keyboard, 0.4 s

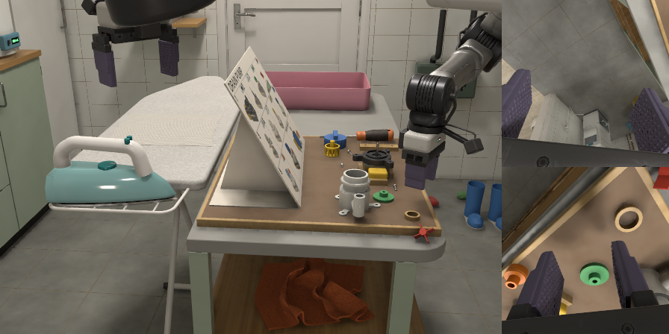R 337 435 1004, 0 100 1, -61 0 -79, 48. L -172 172 816, 0 100 0, 77 0 64, 94. Base. Camera 523, -1 38 93, 100 1 0

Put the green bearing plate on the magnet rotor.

R> a10 r1 w10
